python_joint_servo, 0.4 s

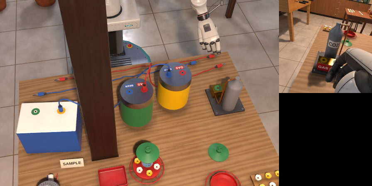R joints -53 29 97 -63 32 106, 547 554 163, 6 40 -91, 99 -15 0, 18, tips 25 39 154, 24 94 156, 9 61 105, -14 57 94, -30 55 84. Torso joints 459. Base. Camera 1821 -163 1563, -59 13 -79, 19 98 1
arm.servo_j([-0.929, 0.503, 1.685, -1.093, 0.554, 1.844])
arm.gripper.move(0.018)
arm.move_thumb(0.025, 0.039, 0.154)
arm.move_index(0.024, 0.094, 0.156)
arm.move_middle(0.009, 0.061, 0.105)
arm.move_ring(-0.014, 0.057, 0.094)
arm.move_little(-0.030, 0.055, 0.084)
torso.move(0.459)
base.move(0.000, 0.000, 0.000)

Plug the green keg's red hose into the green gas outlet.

arm.servo_j([-0.924, 0.527, 1.697, -1.142, 0.513, 1.909])
arm.move_middle(0.008, 0.062, 0.105)
arm.move_ring(-0.014, 0.057, 0.095)
